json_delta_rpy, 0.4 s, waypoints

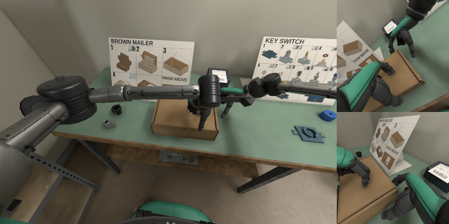R 551 -131 866, -36 45 -82, 78 63 0, 86, tips 15 -4 125, 24 97 125, 6 97 125, -10 41 66, -22 39 60. L 450 -58 899, -13 0 -99, -99 0 13, 70, tips 15 -4 125, 23 -89 125, 7 -90 125, -10 -40 66, -21 -39 60. Base. Head 9 43. Camera 127 12 1310, 64 11 -76, 15 -99 -2

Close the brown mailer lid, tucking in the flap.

{"right": {"position": {"x": 29.3, "y": -6.5, "z": 15.2}, "rotation": {"roll": 0.6, "pitch": -9.9, "yaw": -9.8}, "grip": 0.62, "thumb": {"thumb_x": 0.1, "thumb_y": 12.5, "thumb_z": -0.4}, "index": {"index_x": 0.0, "index_y": -16.0, "index_z": 0.1}, "middle": {"middle_x": 0.0, "middle_y": -16.2, "middle_z": 0.0}, "ring": {"ring_x": 0.0, "ring_y": 0.1, "ring_z": 0.0}, "little": {"little_x": 0.2, "little_y": 0.0, "little_z": 0.0}}, "left": {"position": {"x": 5.4, "y": 8.8, "z": 13.0}, "rotation": {"roll": -3.2, "pitch": -0.5, "yaw": -0.7}, "grip": 0.60, "thumb": {"thumb_x": 0.1, "thumb_y": -5.6, "thumb_z": 0.0}, "index": {"index_x": 0.8, "index_y": 8.7, "index_z": 0.8}, "middle": {"middle_x": -0.2, "middle_y": 7.5, "middle_z": 0.0}, "ring": {"ring_x": -0.1, "ring_y": -0.1, "ring_z": -0.5}, "little": {"little_x": -0.1, "little_y": -0.1, "little_z": 0.3}}, "base": {"forward": 0.0, "left": 0.1, "turn_left": 0.0}, "head": {"pan": -0.1, "tilt": 0.0}}
